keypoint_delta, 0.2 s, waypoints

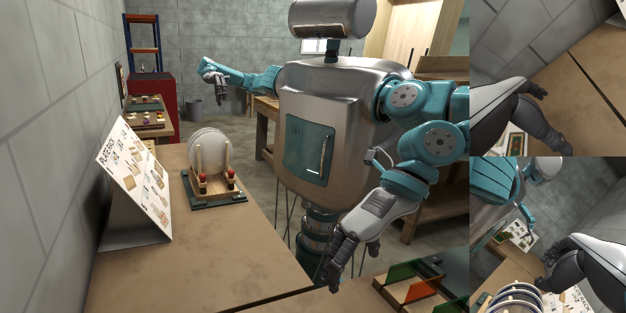R -50 196 991, 16 80 -57, 20 -59 -78, 31, tips 15 24 125, 24 70 125, 6 70 125. L 199 336 339, 0 100 0, 85 0 53, 96, tips 15 12 123, 21 -106 124, 4 -106 125. Base. Camera 516, 0 39 92, 100 -1 0

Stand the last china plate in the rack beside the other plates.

done
